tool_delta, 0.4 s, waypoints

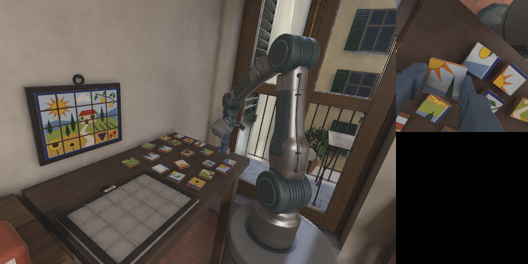R 172 420 906, -2 100 -8, -24 -8 -97, 55. Base. Camera 1332, 4 35 94, 99 -10 0

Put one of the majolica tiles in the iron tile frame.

R463598506499505441494 B500500500
